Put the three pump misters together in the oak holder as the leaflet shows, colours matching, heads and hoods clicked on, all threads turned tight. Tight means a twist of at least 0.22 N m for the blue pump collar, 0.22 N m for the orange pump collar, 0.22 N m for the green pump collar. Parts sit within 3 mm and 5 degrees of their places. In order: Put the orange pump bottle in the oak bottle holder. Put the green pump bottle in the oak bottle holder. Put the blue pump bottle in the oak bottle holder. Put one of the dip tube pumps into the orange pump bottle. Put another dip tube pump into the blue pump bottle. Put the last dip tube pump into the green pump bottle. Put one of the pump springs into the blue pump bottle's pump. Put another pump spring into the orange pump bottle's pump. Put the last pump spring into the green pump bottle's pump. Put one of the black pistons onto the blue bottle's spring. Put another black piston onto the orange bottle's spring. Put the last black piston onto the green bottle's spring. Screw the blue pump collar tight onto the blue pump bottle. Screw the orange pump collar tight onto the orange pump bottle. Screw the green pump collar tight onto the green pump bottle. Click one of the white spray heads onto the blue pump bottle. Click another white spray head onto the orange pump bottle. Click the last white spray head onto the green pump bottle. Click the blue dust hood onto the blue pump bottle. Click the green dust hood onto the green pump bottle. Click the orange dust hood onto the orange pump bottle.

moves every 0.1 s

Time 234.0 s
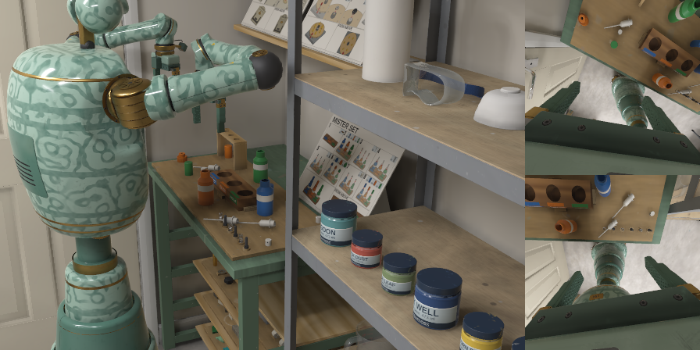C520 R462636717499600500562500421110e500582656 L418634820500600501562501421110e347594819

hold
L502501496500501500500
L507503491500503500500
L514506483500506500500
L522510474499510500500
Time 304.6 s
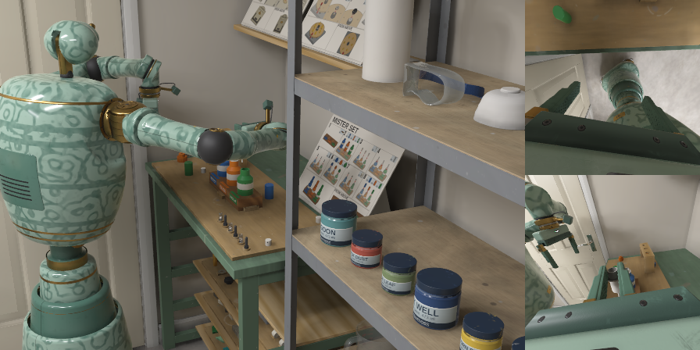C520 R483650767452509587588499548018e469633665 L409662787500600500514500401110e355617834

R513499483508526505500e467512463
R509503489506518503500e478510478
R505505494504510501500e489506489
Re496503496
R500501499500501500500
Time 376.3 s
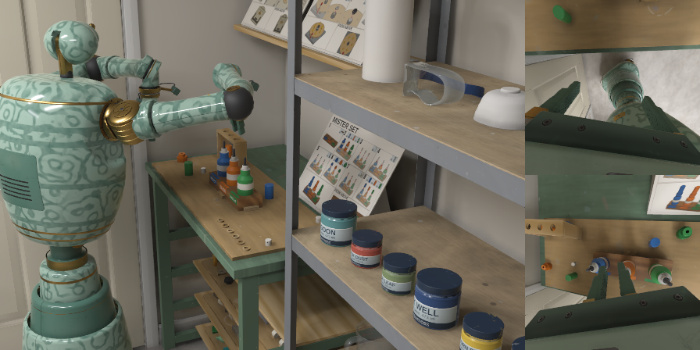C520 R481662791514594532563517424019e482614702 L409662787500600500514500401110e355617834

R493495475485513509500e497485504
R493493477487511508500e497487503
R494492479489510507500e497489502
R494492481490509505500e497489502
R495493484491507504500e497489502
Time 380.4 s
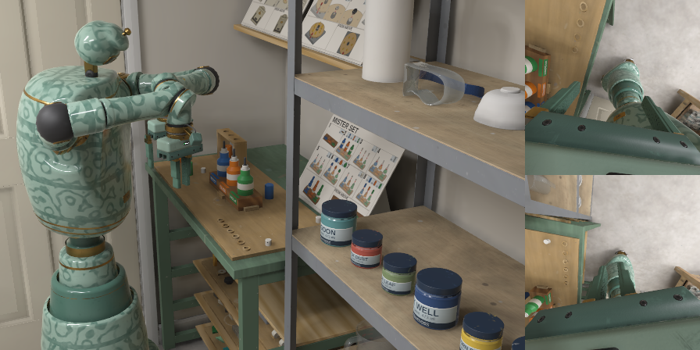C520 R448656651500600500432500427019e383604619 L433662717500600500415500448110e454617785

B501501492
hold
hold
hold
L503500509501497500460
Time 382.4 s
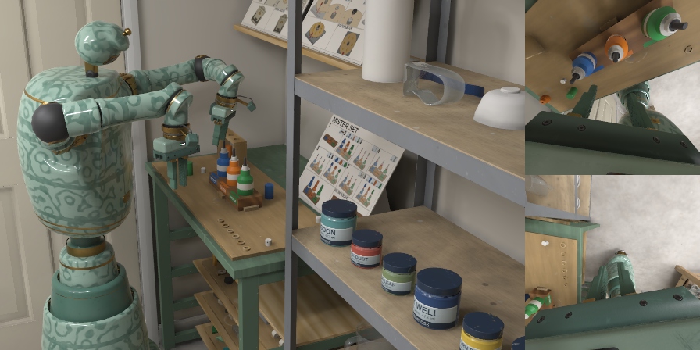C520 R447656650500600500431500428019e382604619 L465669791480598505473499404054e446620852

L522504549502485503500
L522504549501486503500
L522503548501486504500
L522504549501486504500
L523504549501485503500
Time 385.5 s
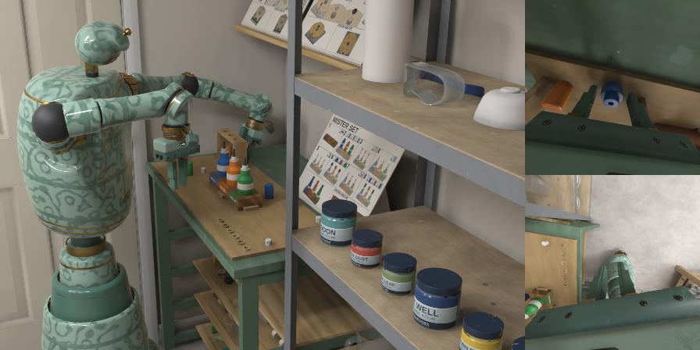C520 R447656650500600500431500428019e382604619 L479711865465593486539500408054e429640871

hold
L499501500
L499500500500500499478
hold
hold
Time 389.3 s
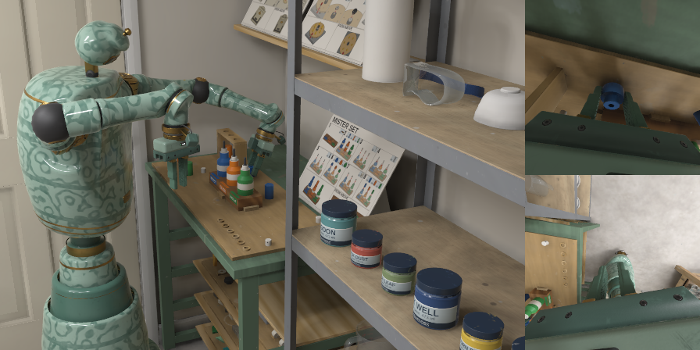C520 R447656650500600500431500428019e382604619 L489711828465593486539501408038e441642858

L500504500
L500504500
L499504500
L499504500
L500499500
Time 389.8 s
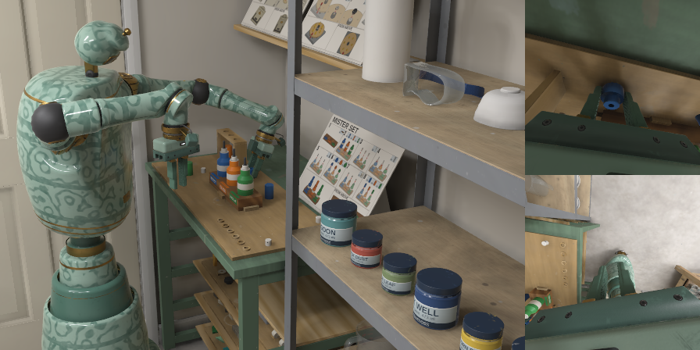C520 R447656650500600500431500428019e382604619 L489712828465593486539501408038e441643858

hold
hold
hold
hold
hold
L500500500500500500518
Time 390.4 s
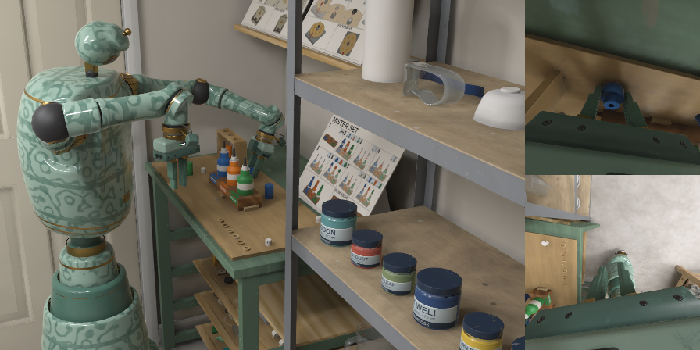C520 R447656650500600500431500428019e382604619 L489712828465593486539501408038e441643858

hold
hold
hold
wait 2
R502501507499498499540 L499492500499500499500
R505503516497496497540 L499484500500499499500
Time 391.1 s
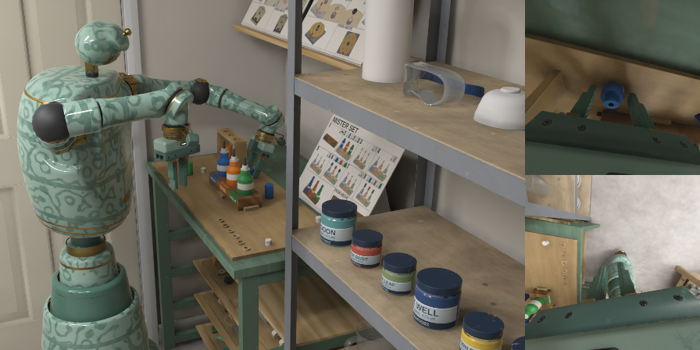C520 R447656651501600500431500427021e382604619 L489711828466593485539500408056e441642858

R509506528495492495540 L500476500502493495500
R513509538494489493521 L500472499504486491503
R515510545493488491500 L499477499508479487500
R516510549493487490500 L499487500511475485500
R516510550494486489500 L499496500510476487500
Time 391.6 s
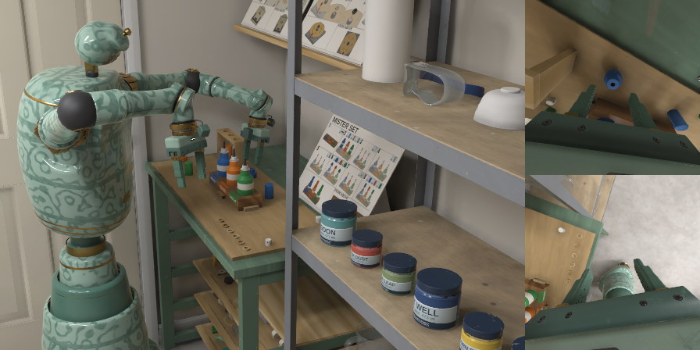C520 R455661672515598489447499415073e396598627 L489699827489599491565500424059e433635868

R516510550495486488500 L499502501509480490500
R516511550496486488500 L499505501506487494500
R514511551496486488500 L499507500503494497500
R512511551497486488500 L499505500
R511511552497486488500
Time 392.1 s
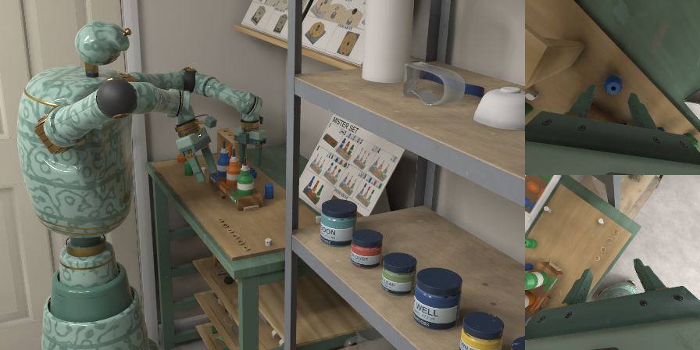C520 R463667700539591487471499404073e415595643 L489702828501600500580499440059e431635870

R510511553498486488500 L500499500500500500500
R508512553499486487500
R506512553499486487500
R504512554499486487500
R502512554500486487500
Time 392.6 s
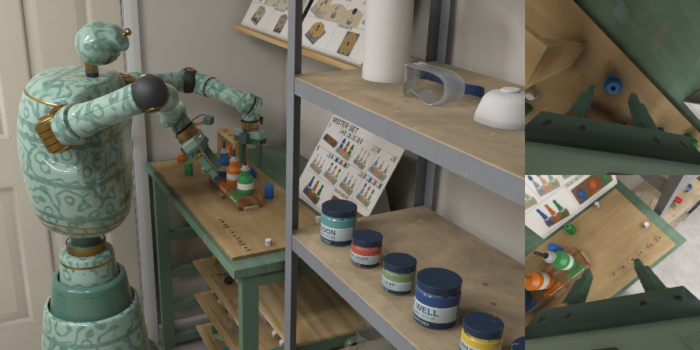C520 R467674730561579497496499400073e430599667 L489702828500600500580499440059e431635870

R500513554501486487500 L499500500
R499513554502485487500
R497513554502485487500
R495513554503486488500
R493513555504486488500
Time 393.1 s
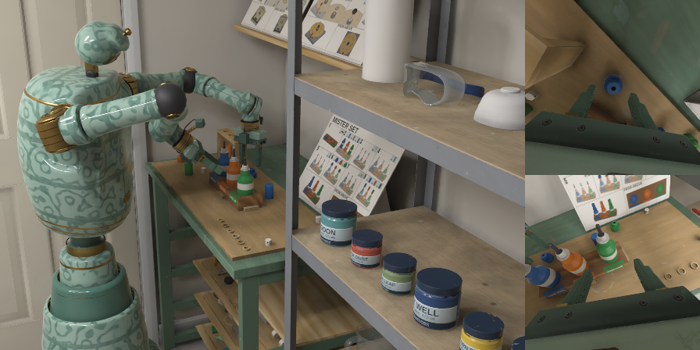C520 R466681760576563517522500402073e438610690 L489702828500600500580499440059e431635870

R491514555504486488500e507543530
R490514555504486488500e505558523
R489513554505486489500e501560518
R489512552506487489500e495557518
R490511545506488490500e492549515
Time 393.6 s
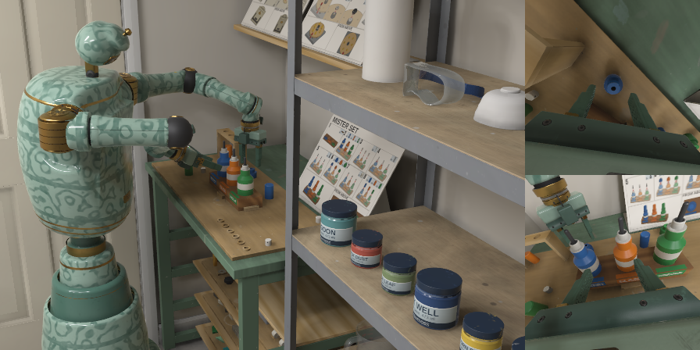C520 R461689789580544540545500411073e439638704 L489702828500600500580499440059e431635870

R491509537505490492500e491538512
R494506525503493495500e493525509
R496503516502495497500e495514506
R498502507
R499500502501499499500
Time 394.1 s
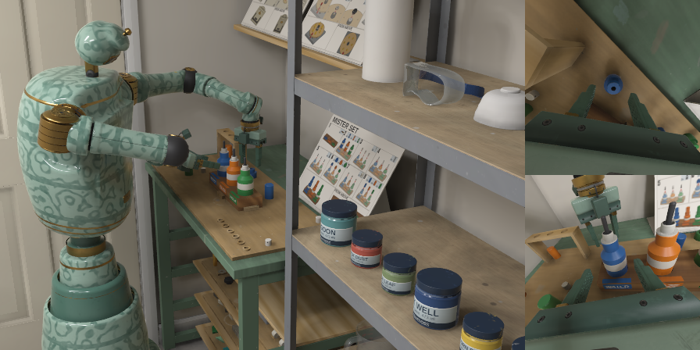C520 R458692802578535551555500416073e436650709 L489702828500600500580499440059e431635870

hold
hold
R500500499
hold
R500500499
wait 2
L501505500
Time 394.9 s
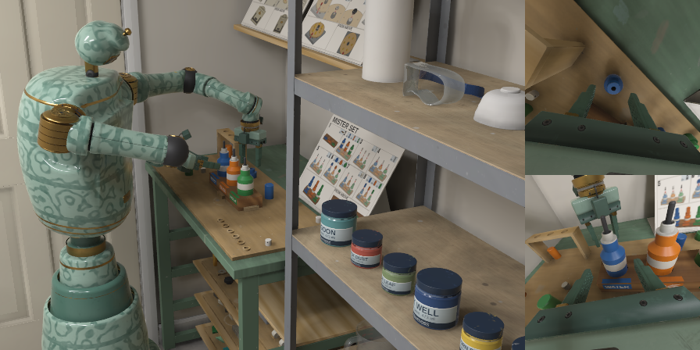C520 R458693802578534552555500417073e436651708 L489702828500600500580499440059e431635870

L502512500
L501519500
R500500500 L500522501
L500518501
L500511500
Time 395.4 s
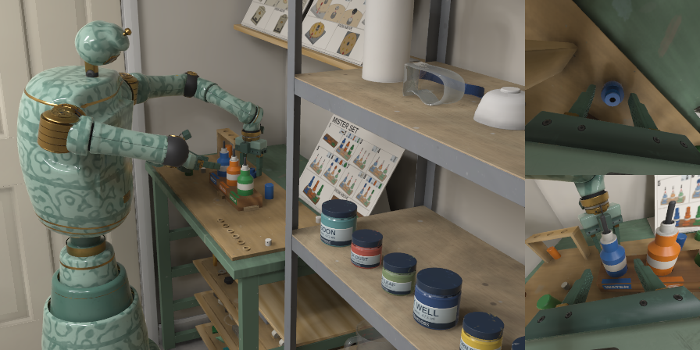C520 R458693802578534552555500417073e436651708 L490711828500600500580500440059e432639868

hold
L499500499
L499499500500500500473
hold
hold
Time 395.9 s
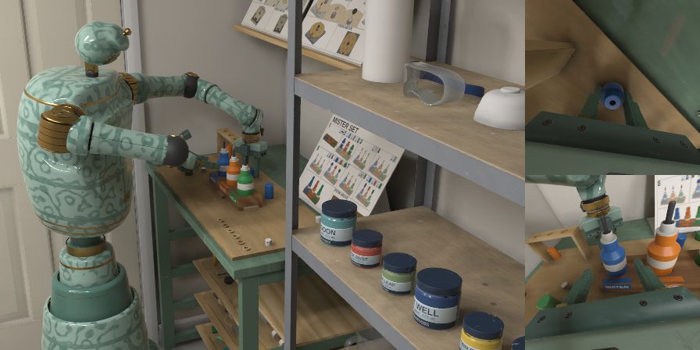C520 R458693802578534552555500417073e436651708 L489713828500600500580500440038e432639868

hold
L500500499500500500492
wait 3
L499492500
L498482499
L496468496501501500500
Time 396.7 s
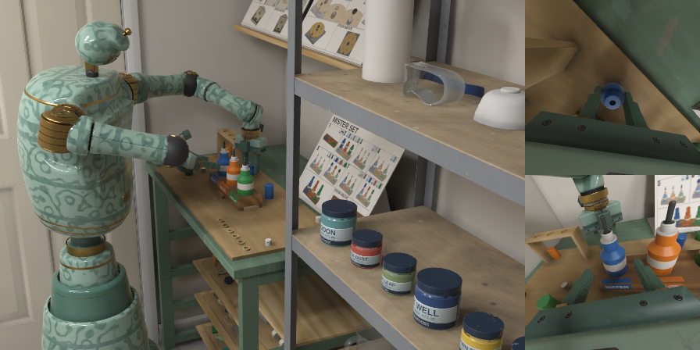C520 R458693802578534552555500417073e436651708 L489707828500600500580500440038e431638869

L492457493501502501500
L486453488500504501500
L480453483500506501500
L476454480500507501500
L474455478500508501500
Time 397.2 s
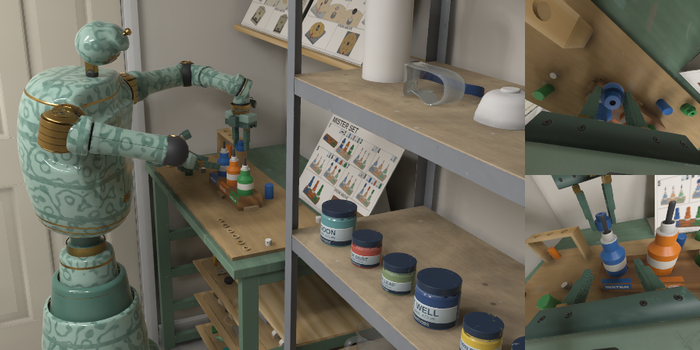C520 R458693802578534552555500417073e436651708 L480682819501600500573499432038e429629871

L473457478500509501500
L473460478500509501500
L474472478500508502500
L478487481500507502500
L486500488500504501500
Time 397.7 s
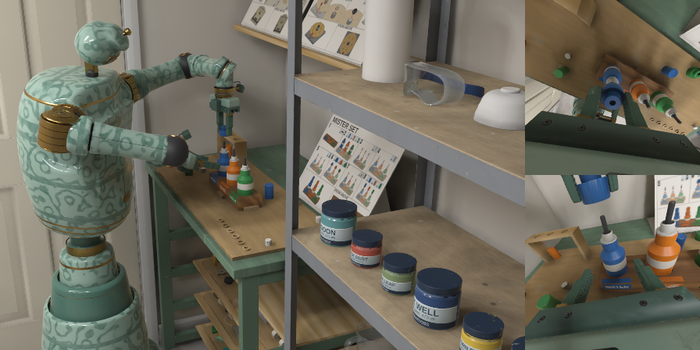C520 R458693802578534552555500417073e436651708 L467667808500600500562500422038e430621870

L494507495
L498506499
hold
hold
hold
L500500500
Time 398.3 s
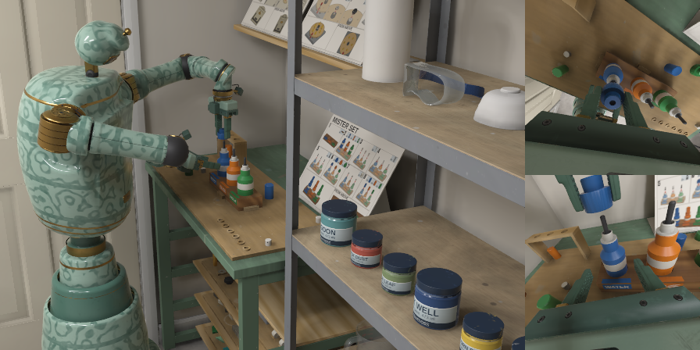C520 R458693802578534552555500417073e436651708 L466670808500600500562500422038e430622870

R501500500 L500501500
R504501502 L501504500
R507502504e498506501 L501509500
R512504508e496511502 L501516500
R516507510e495513503 L500519500
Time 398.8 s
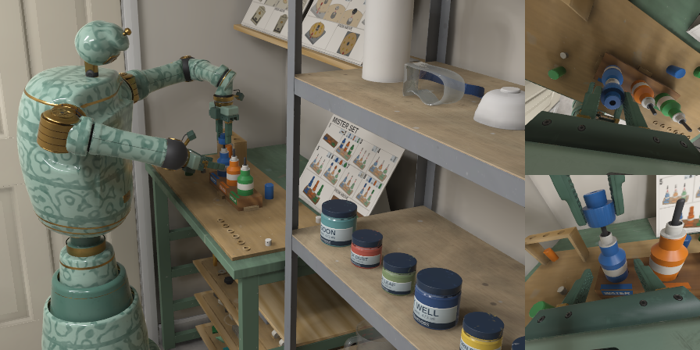C520 R463694804579534551555500416073e435653709 L467675808499600500562501422038e431624870

R517507510e495513504 L499515500500501499500
R515506509e495512504 L499509500
R511504507e495510503
R507502505e496507502 L500500500
R503501502
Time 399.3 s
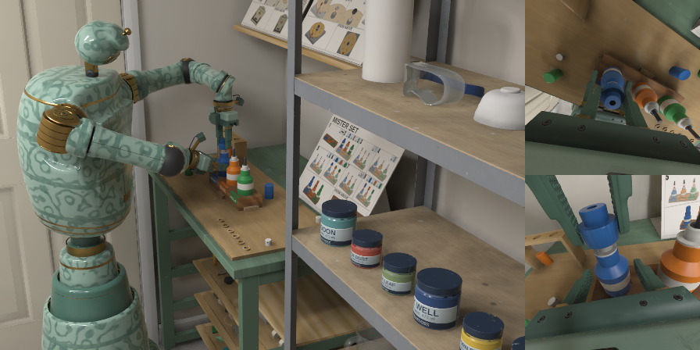C520 R469697808578535551555500416073e432659711 L467679808500600500561500421038e430626870

hold
L499500499
hold
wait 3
R499499501
hold
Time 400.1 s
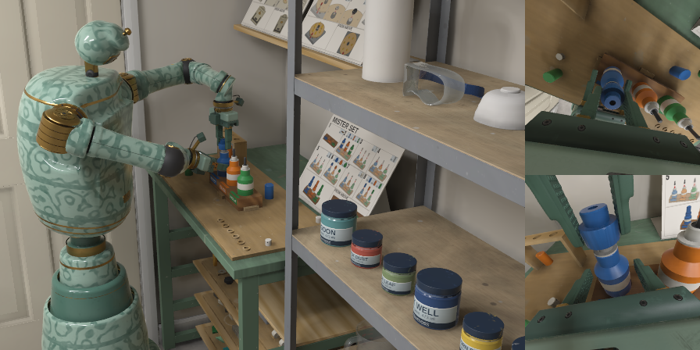C520 R469697808578535552555500417073e432659711 L467679808500600500561500421038e430626870

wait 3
L499500500
L499502500
L500503500
L500503500
L500504500500499500500
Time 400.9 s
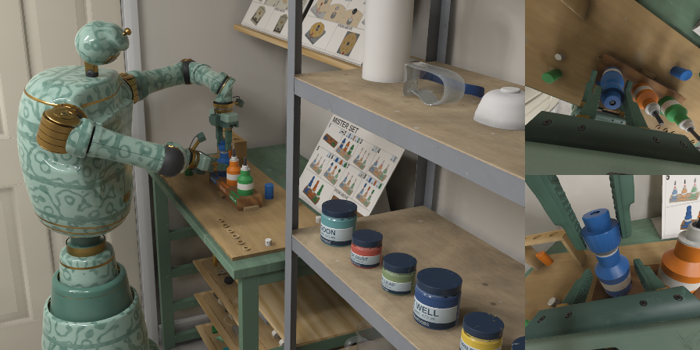C520 R469697808578535552555500417073e432659711 L467680808500600500561500421038e430627870

L499504500
L499502500
L499501500
L500501500
L500501500
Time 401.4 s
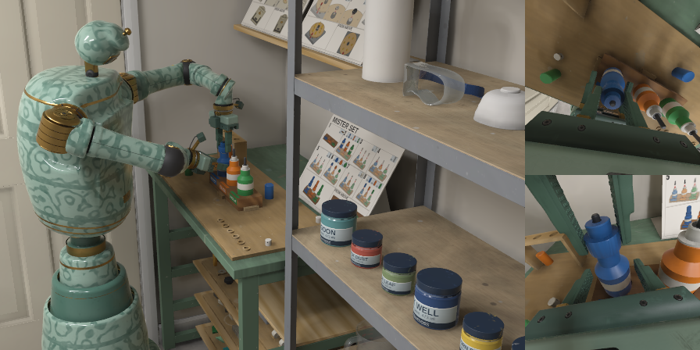C520 R469697808578535552555500417073e432659711 L467682808500600500562500422038e430628870

L500501499
L499501499
L499501500
L499502500
L500504500
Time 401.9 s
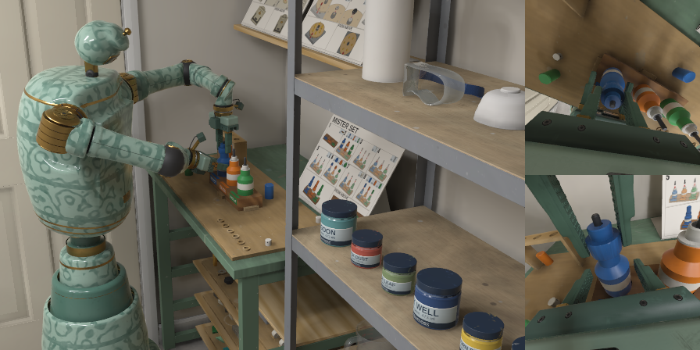C520 R469697808578535552555500417073e432659711 L467683808500600500562500422038e430628870

L500505500
L499505500
L499503500
L500499500
L500499500
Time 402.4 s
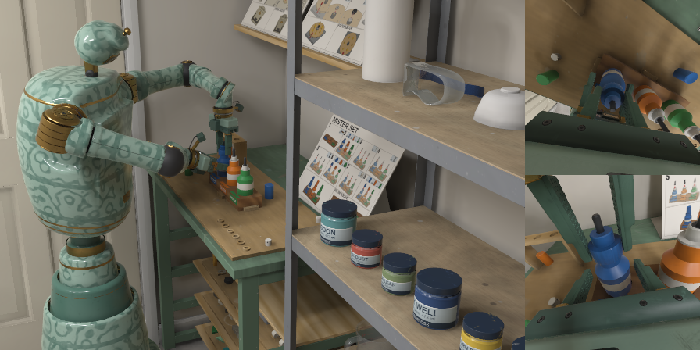C520 R469697808578535552555500417073e432659711 L467684808500600500562500422038e430629870

hold
hold
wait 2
R500500500500500500470
hold
R499499500
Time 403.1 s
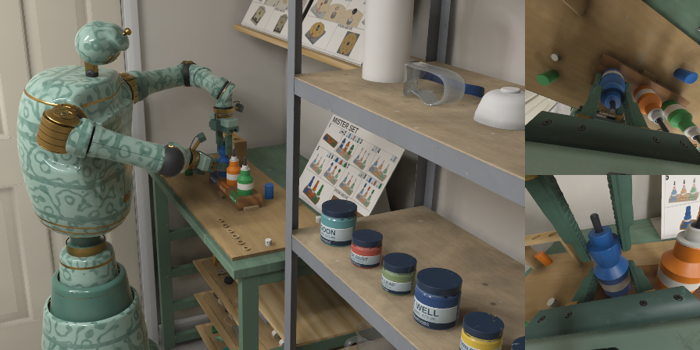C520 R470698808579535551555500416050e432659711 L467684808500600500562500422038e430629870

hold
L500500500500507500500
R498499501500500500491 L500500500500528500500
L499501500500546500500
L499501500499552500500
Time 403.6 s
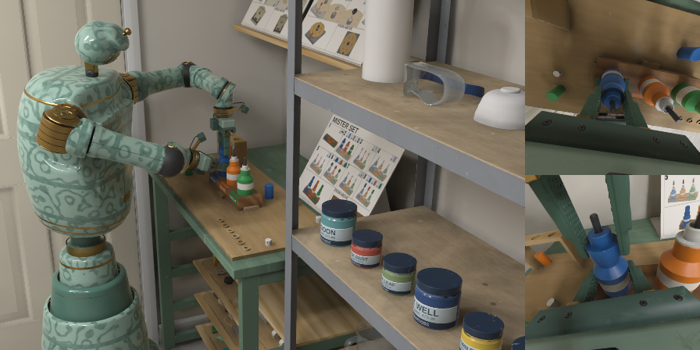C520 R470698808579535551554500416050e432659711 L467684808500600500528500404038e430630870

L500501500499553500500
L500501499500554499500
L500501499500554499500
L500501499499553500500
R498499501500499500500 L500501499499553500500
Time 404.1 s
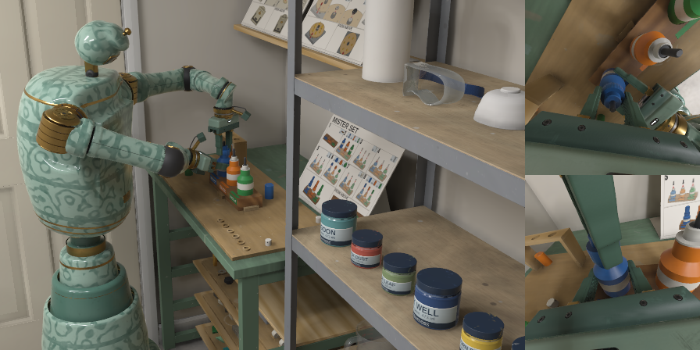C520 R470698808579535551554500416050e432659711 L467684808499600501432500426038e431633870

L500501499499554499500
L500501499499554499500
L500501499499554500500
L500500499499554500500
L499500499499554499500
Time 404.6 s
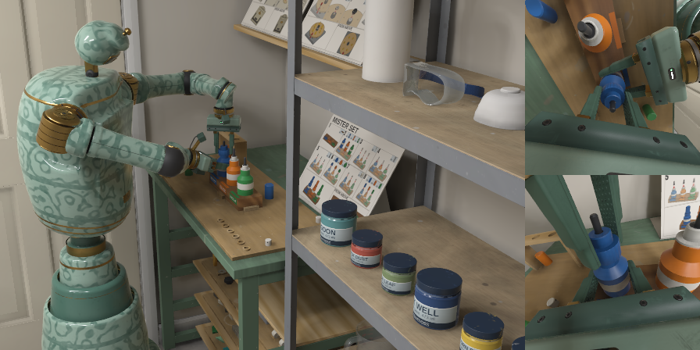C520 R469698808579535551555500416050e432659711 L467685808499600501402499520038e431637870

L499500499499553499500
L500500498499553500500
L500500498498553500500
L499500499498554500500
L499500499498554499500
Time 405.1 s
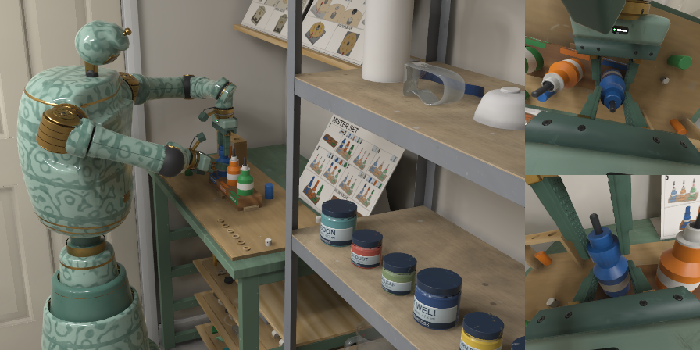C520 R469698808579535551555499416050e432659711 L467685808500600501467499594038e431641869

L499500498498553500500
L499500498499553500500
L499500498498554500500
L499500499498554500500
L499500499498553500500e499514496
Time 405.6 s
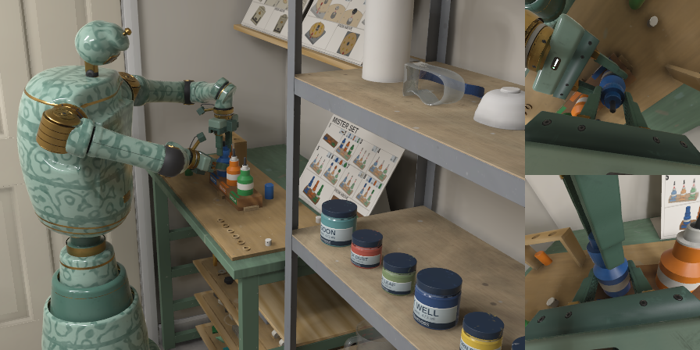C520 R469698808579535551555499416050e432659711 L467685808500600501564499577038e431646868

L499500498498553501500
L499500498499554501500
L499500499499554501500
L499500499498553501500e499517494
L499500499498546501511
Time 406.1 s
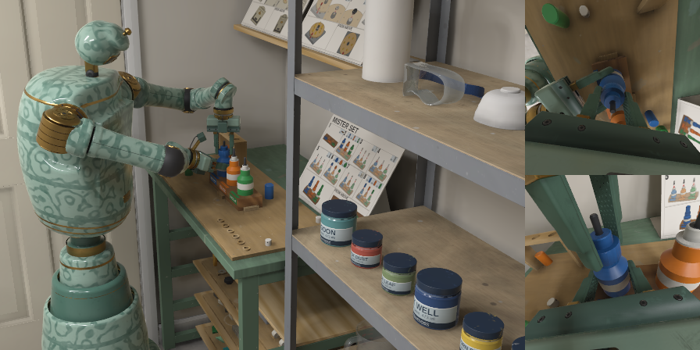C520 R469698808578535551555500416050e432659711 L467685808500600501599500485038e430654865

L499500499499526500500
L499500499500508500500
hold
L500500500500493500500
L500500500500472500500
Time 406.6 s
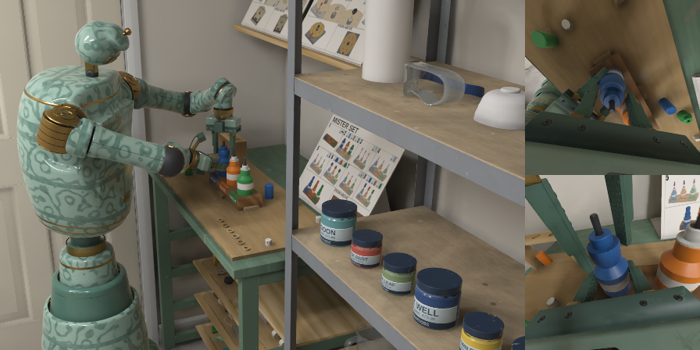C520 R469698808579535551555499416050e432659711 L467685808500600500594500466049e430656864

L499499500500454500500
L499499501500447500500
L499499500500447501500
L499499500500447501500
L500499500500447500500e500491503
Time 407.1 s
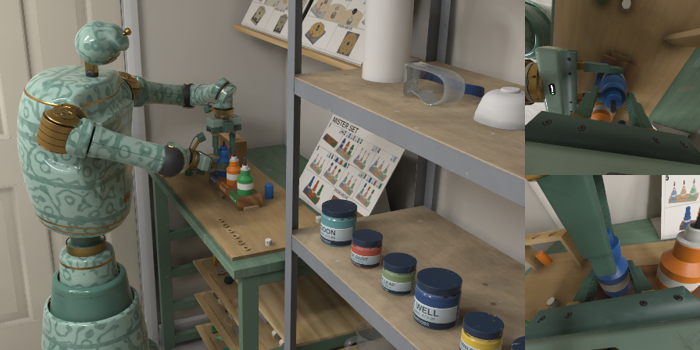C520 R469698808579535551555499416050e432659711 L467685808499600500581500558049e430648867

L500499500501447500500
L499500500501447500500
L499500500500447500500
L499499501500446500500
L499499501501447500500
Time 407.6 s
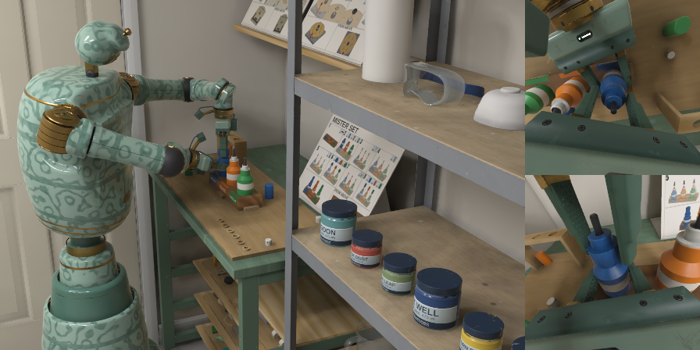C520 R469698808579535551555499416050e432659711 L467685808500600500492500600049e430643869

L500499500501447500500
L500500500500447500500
L499500500500447500500
L499499500500447501500
L499499500500446501500
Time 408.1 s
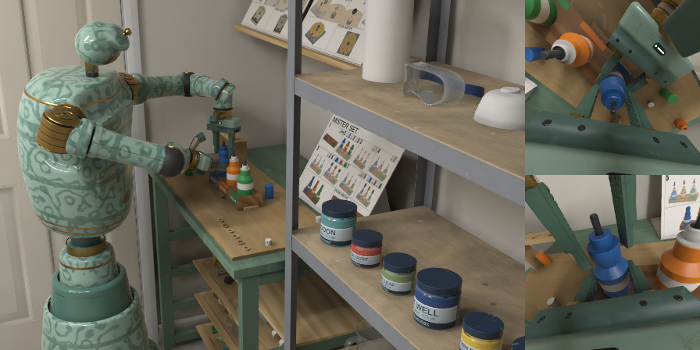C520 R469698808579535551555499416050e432659711 L467685808500600500411500545049e430638870

L499499500501446500500
L500499500501447500500
L500500500500447500500
L499500500500447500500
L499499500500447501500
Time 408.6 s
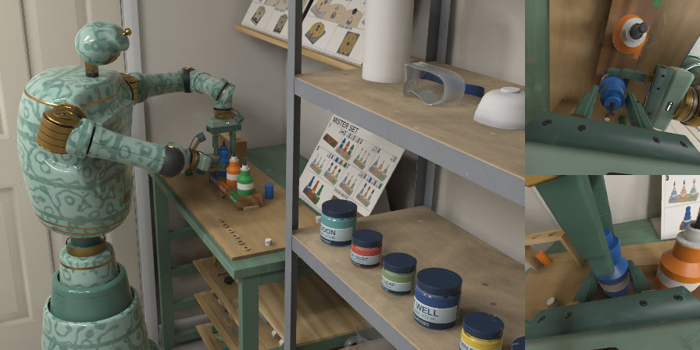C520 R469698808579535551555499416050e432659711 L467685808500600500416500446049e430634870

L499499500500447501500
L499500500500447500500
L499500500500447500500
L500499501501447500500
L500499501501447501500
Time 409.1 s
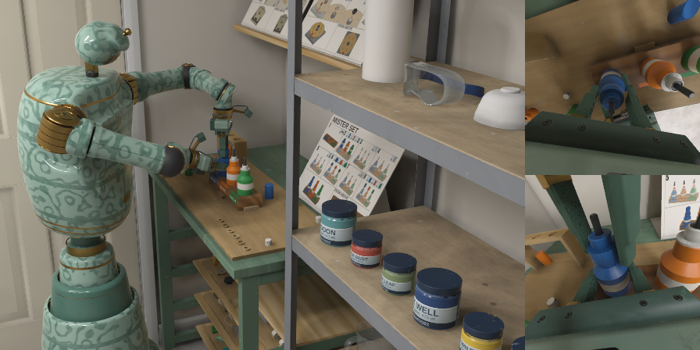C520 R469698808579535551555499416050e432659711 L467685808500600500502500400049e430631870

L499499500500446501500
L499499500500453500500
L499499500500474500500
hold
L500500500
